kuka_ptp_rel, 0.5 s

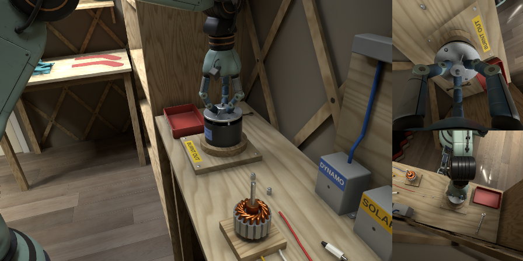R joints -16 21 73 -3 74 -103, 520 149 134, 0 1 -100, -49 87 1, 27, tips 0 -21 146, 19 11 146, -19 11 146. Torso joints 151. Base. Camera 286 -496 442, 21 85 -48, 96 -27 -6

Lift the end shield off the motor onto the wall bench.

PTP_REL {A1 1.22, A2 -2.99, A3 -1.78, A4 0.31, A5 4.70, A6 -1.49}
GRIP(11.5)
SET_thumb({thumb_x 0.0, thumb_y 3.8, thumb_z -2.1})
SET_index({index_x -5.5, index_y -1.6, index_z -2.9})
SET_middle({middle_x 5.7, middle_y -3.3, middle_z -3.5})
